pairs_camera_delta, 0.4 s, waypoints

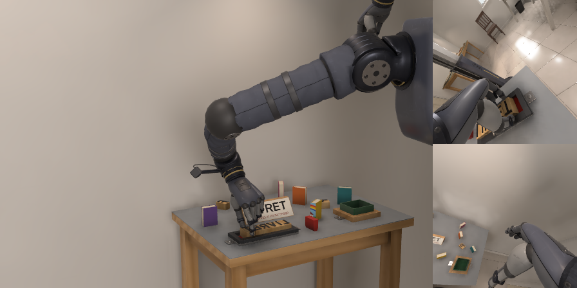R 436 -275 1504, 3 98 20, -15 -19 97, 96, tips 15 -12 123, 21 106 124, 4 106 125, -13 107 122, -28 104 102. L 85 231 1423, 16 95 25, -44 -16 89, 21, tips 15 -21 124, 16 -71 125, 6 -45 63, -10 -43 56, -22 -41 51. Camera 1340, -3 -98 -20

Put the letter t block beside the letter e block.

R: position x=+0 y=+0 z=+0 | L: position x=+3 y=+1 z=+1 rotation rx=-0.1 ry=+0.0 rz=+0.0 grip=-1 thumb thumb_x=+0 thumb_y=+1 thumb_z=+0 index index_x=+0 index_y=+0 index_z=+0 middle middle_x=+0 middle_y=+0 middle_z=+0 ring ring_x=+0 ring_y=+0 ring_z=+0 little little_x=+1 little_y=+1 little_z=+0
